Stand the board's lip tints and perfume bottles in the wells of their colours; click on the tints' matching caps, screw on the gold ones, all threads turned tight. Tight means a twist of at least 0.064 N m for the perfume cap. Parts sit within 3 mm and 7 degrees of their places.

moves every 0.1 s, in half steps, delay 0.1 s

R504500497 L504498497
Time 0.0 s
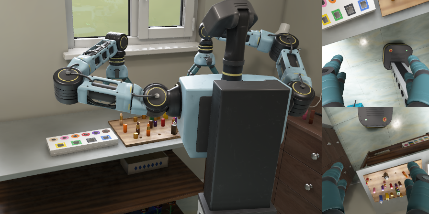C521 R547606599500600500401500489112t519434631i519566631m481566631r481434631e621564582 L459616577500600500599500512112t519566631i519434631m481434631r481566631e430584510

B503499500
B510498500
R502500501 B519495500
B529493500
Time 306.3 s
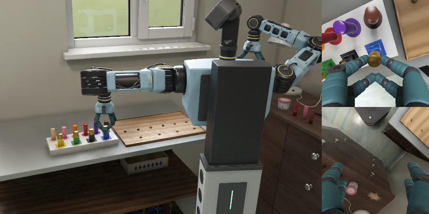C521 R614606672500600500412500548112t519434631i519566631m481566631r481434631e672574627 L440669615500600499600500494015t519513630i519483631m481495627r481505627e443591543

L480500514502660499500e493506514
L483500517500660500500e491504519
L490500520500660500500e490502522
L495500522500658500500e490504522
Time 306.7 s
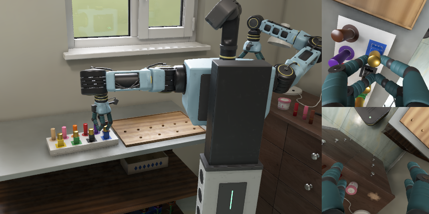C521 R614606672500600500412500548112t519434631i519566631m481566631r481434631e672573627 L436670617500600499550499413015t519513630i519483631m481495627r481505627e442592545

L499500522499658498500
L504500522499658498500
L510500522499660498500
L516500519499660498500
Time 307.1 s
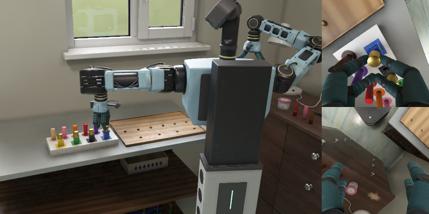C521 R614606672500600500412500548112t519434631i519566631m481566631r481434631e672573627 L435670621500600499476499403015t519513630i519483631m481495627r481505627e441592548

L518498516500658500500e494506516
L523500511500658500500
L525498506502658499500
L527500501499660498500
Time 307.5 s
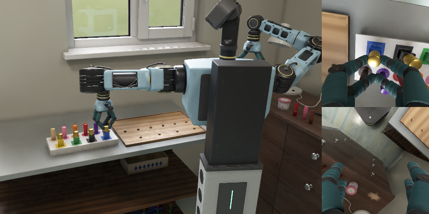C521 R614606672500600500412500548112t519434631i519566631m481566631r481434631e672573627 L438670624500600499410499457015t519513630i519483631m481495627r481505627e440593551

L526498494499660498500
L524498491499660498500e500502496
L522500485499658498500
L518500481501658497500
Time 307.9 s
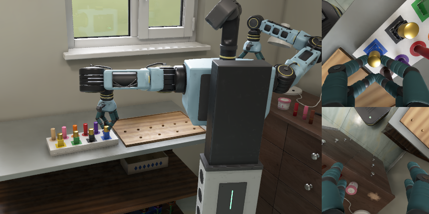C521 R614606672500600500412500548112t519434631i519566631m481566631r481434631e672573627 L442670624500600499410500543015t519513630i519483631m481495627r481505627e440592551

L514500478501652497500t500477489i500539475
L510498480502624499500
L507498486500588500500
L505498491500550500500
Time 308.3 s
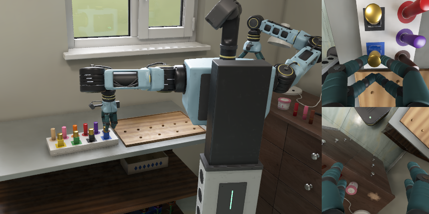C521 R614606672500600500412500548112t519434631i519566631m481566631r481434631e672573627 L444670620500600499476501597015t519514630i519483631m481495627r481505627e441591548

L502498495500524500500
hold
hold
hold
